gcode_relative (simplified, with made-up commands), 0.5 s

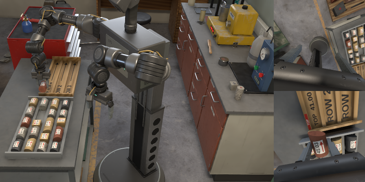R 405 -458 946, 0 1 -100, -83 56 0, 47. L 385 247 1241, 0 0 -100, 34 -94 0, 110. Base. Camera 880 1124 2128, -50 -62 -61, -80 59 5

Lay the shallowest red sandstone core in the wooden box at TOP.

T1 G91 G1 X-27.8 Y-45.7 Z-25.2 A0.0 B0.0 C0.0 S29.7
